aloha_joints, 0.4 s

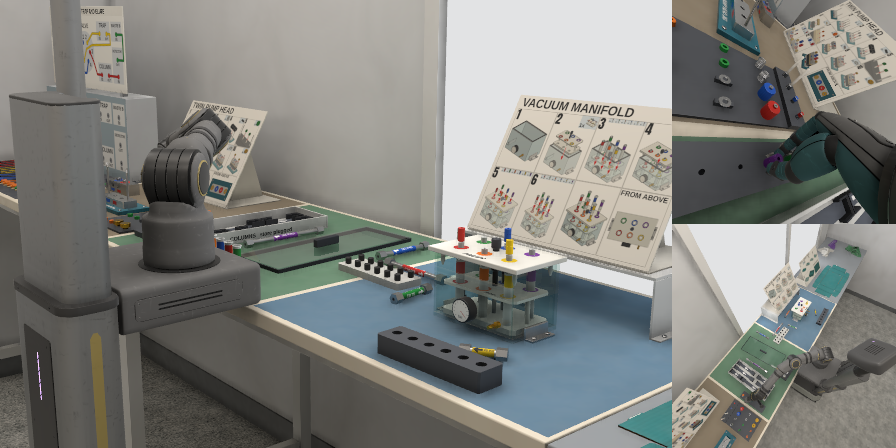R joints -42 76 50 49 -80 44 49, 384 568 37, 0 0 -100, 70 71 0, 3, tips 12 28 105, 13 49 107, 5 37 63. Torso joints 583. Base. Camera -721 -1450 553, 60 76 -23, 78 -62 0
[-0.728, 1.320, 0.880, 0.848, -1.400, 0.774, 0.863, 0.03, 0.012, 0.028, 0.105, 0.013, 0.049, 0.107, 0.005, 0.037, 0.063, 0.583, 0.000, 0.000, 0.000]

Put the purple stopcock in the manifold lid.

[-0.720, 1.289, 0.893, 0.860, -1.381, 0.797, 0.847, 0.00, 0.014, 0.038, 0.102, 0.014, 0.039, 0.103, 0.005, 0.037, 0.057, 0.583, 0.000, 0.000, 0.000]
